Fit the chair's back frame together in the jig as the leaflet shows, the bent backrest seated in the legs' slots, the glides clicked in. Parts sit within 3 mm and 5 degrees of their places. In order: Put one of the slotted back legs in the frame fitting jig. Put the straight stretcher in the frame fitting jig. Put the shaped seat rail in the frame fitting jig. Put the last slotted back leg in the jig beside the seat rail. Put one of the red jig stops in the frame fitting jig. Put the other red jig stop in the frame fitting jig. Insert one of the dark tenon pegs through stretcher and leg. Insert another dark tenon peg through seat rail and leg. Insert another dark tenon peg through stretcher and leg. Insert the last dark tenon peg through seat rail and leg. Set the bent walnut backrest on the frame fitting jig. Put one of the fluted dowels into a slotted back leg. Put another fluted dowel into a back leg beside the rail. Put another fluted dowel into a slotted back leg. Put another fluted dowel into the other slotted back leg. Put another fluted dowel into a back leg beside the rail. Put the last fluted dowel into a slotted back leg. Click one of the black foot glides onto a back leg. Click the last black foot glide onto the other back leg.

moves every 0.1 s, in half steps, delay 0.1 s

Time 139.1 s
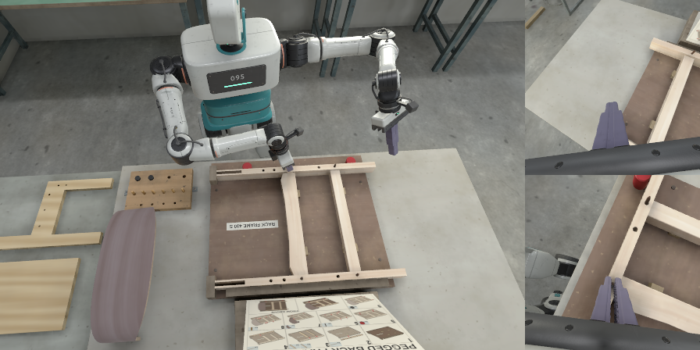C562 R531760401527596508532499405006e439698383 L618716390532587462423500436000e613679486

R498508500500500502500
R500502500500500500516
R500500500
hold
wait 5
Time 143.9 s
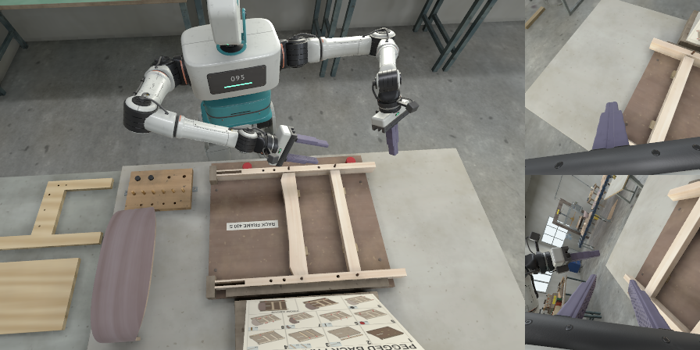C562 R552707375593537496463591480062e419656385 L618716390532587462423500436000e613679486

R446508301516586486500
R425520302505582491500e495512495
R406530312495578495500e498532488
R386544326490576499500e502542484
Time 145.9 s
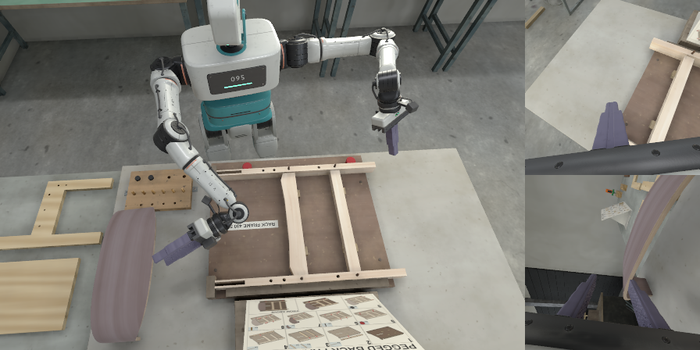C562 R427719300414518453515598509062e436678381 L618716390532587462423500436000e613679486

R481492534494524499500
R486494526494518499500
R492496517496512499500
R497500508
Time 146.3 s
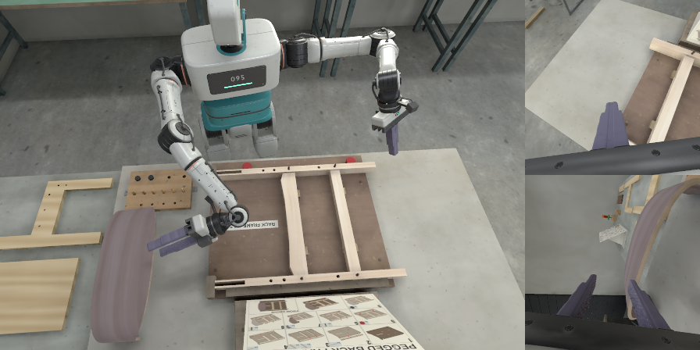C562 R423717307407517467517598501062e439681382 L618716390532587462423500436000e613679486

hold
hold
R500520500
R500540500
R498554498500500500500
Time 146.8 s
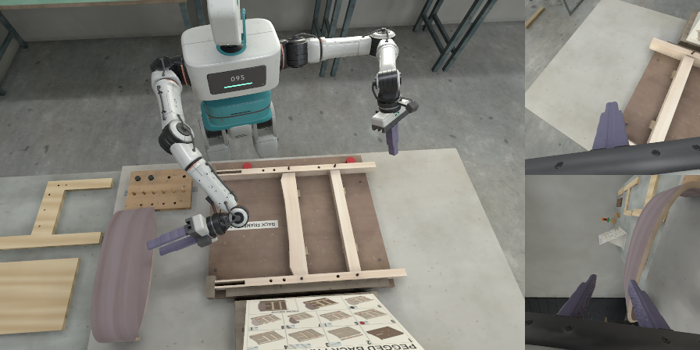C562 R423719307407517468517598501062e439682382 L618716390532587462423500436000e613679486

R493554495
R475544491
R459530487
R454520484e467516492
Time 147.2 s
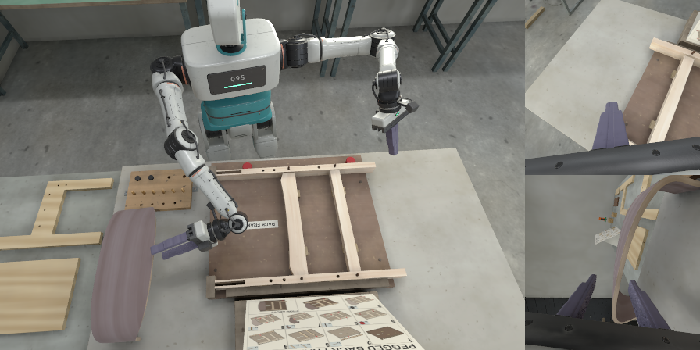C562 R419730306407517468517599501062e438691381 L618716390532587462423500436000e613679486

R456514484e467512492
R454512484
R458512484
R465510489
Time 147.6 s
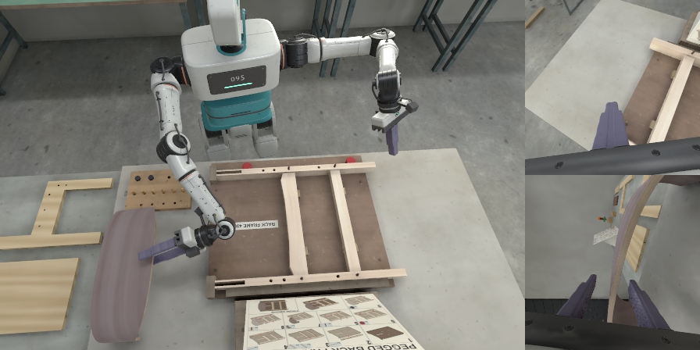C562 R411733303407517468517598501062e433692380 L618716390532587462423500436000e613679486

R473508490
R479506491
R483504494e486512498
R488502496
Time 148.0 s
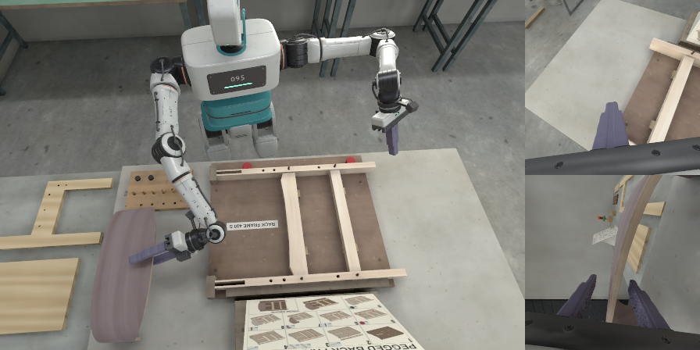C562 R404735301407517468517598501062e430694380 L618716390532587462423500436000e613679486

hold
hold
R502500500500500500460
R502500500500500500460
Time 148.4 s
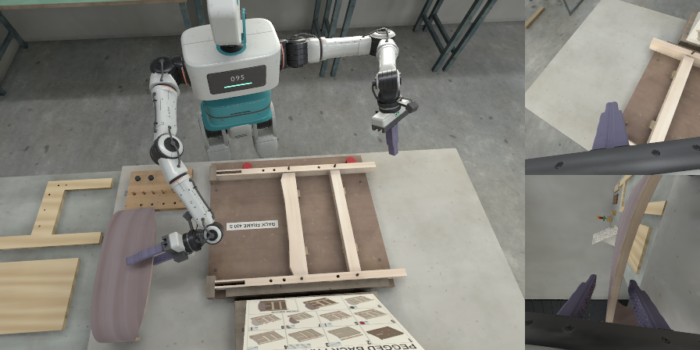C562 R403736300407517468517598501062e428695380 L618716390532587462423500436000e613679486

R500500500500500500460
R500500500500500500460
R500500500500500500472
hold
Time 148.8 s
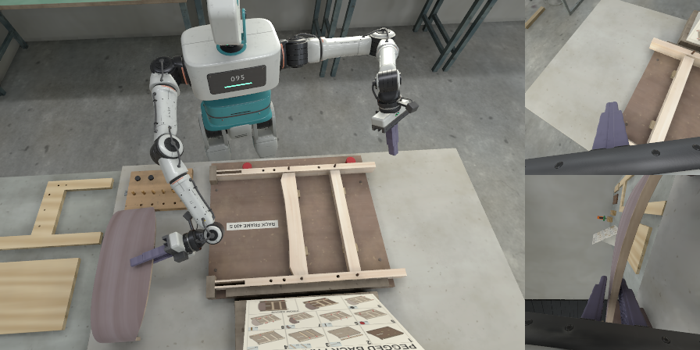C562 R403736300407517468517598501022e428695380 L618716390532587462423500436000e613679486

hold
hold
hold
hold
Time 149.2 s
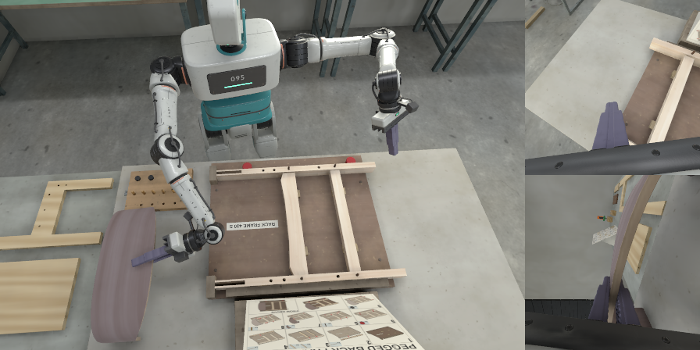C562 R403736300407517468517598501011e428695380 L618716390532587462423500436000e613679486

hold
hold
R498498500
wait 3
R500474500
R498450500
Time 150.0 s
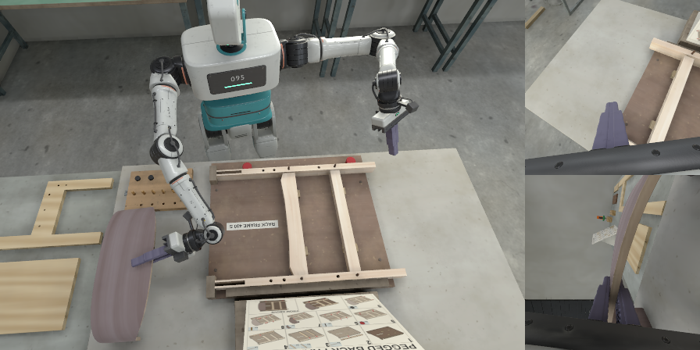C562 R403736300407517468518598501011e428695380 L618716390532587462423500436000e613679486

R498432500
R498430502497496504500
R490434501497486504500
R480442501500474502500e414424507
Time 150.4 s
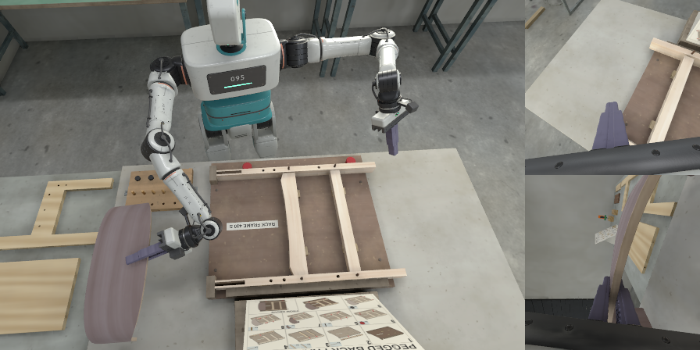C562 R402722300408518465518598502011e418681379 L618716390532587462423500436000e613679486

R475448503500468502500e409428514
R479452503499466504500e410440524
R488460502499464504500
R494470501500464502500e415478531
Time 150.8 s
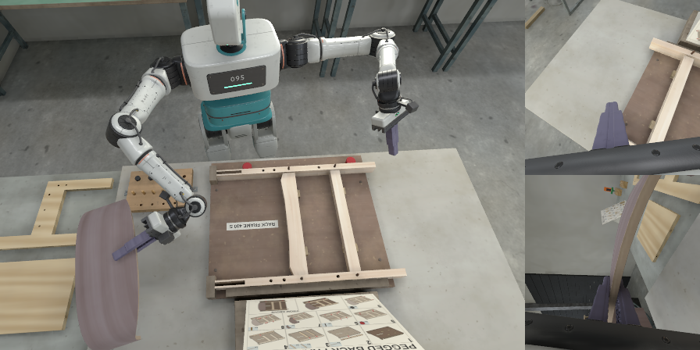C562 R398713300419518444518598506011e401669382 L618716390532587462423500436000e613679486

R502474502500464502500e415500533
R510476503500464502500e417514535
R516476502497464504500e422520538
R520476503496464503500e434514540
